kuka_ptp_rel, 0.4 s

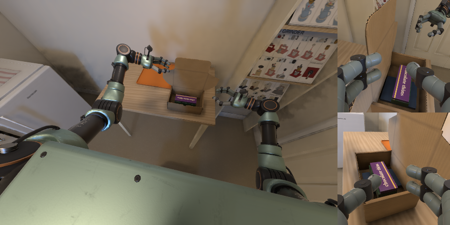R joints 18 21 83 92 -73 6, 599 -168 190, 39 89 -24, 92 -36 17, 31, tips 0 -25 146, 12 24 147, -12 24 147. L joints 45 14 62 80 -91 20, 666 140 273, 19 -92 -34, -98 -22 4, 32, tips 0 25 145, 12 -24 146, -12 -24 146. Torso joints 718. Base. Head 12 58. Camera 122 14 685, 52 11 -85, 21 -98 0

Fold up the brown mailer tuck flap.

R: PTP_REL {A1 21.01, A2 -4.79, A3 -21.59, A4 -3.75, A5 -10.61, A6 -0.60}
R: GRIP(31.6)
L: PTP_REL {A1 8.56, A2 -0.57, A3 -16.09, A4 1.76, A5 1.11, A6 -11.23}
L: GRIP(31.8)
